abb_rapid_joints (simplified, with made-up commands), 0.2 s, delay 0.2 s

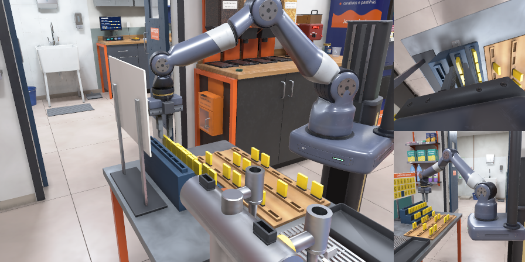R joints 34 54 55 0 70 -109, 548 -325 926, 0 0 -100, -97 26 0, 20. Torso joints 501. Base. Camera 1112 414 1281, -65 -68 -35, -72 69 -1
MoveAbsJ [33.7,54.5,55.5,0.0,69.8,-108.8], v10, fine, tool0;
g_MoveTo 19.8;
Set_torso [501.3];
Set_base [0.0,0.0,0.0];

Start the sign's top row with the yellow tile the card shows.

MoveAbsJ [30.5,44.7,66.2,0.0,68.8,-105.6], v300, fine, tool0;
Set_base [0.1,-0.1,0.0];
